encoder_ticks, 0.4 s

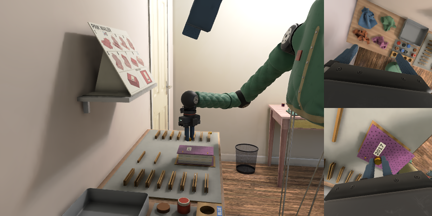R joints 22 49 -41 122 52 -100 -79, 577 -266 135, -1 0 -100, -77 -64 1, 20. L joints 33 111 -29 105 105 -70 7, 587 762 604, 36 2 -93, 4 -100 0, 110. Torso joints 870. Base. Camera 598 1050 573, 9 -97 -21, -100 -9 -1
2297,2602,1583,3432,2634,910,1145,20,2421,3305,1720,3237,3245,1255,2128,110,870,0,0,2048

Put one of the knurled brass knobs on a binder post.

2351,2554,1540,3388,2624,907,1059,0,2424,3309,1717,3241,3246,1257,2129,110,870,0,0,2048
